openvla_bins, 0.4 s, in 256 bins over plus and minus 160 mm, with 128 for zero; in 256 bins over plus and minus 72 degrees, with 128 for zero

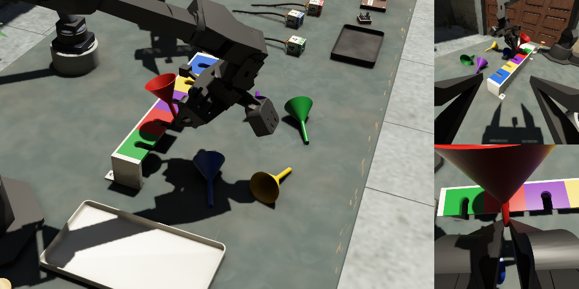R -58 -39 922, -53 49 69, 38 -59 71, 6. L -58 -318 1101, 12 89 -45, -98 3 -19, 66. Camera 650, 3 -76 -65

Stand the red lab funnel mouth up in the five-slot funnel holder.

122 144 143 129 128 128 6 128 128 128 128 128 128 255
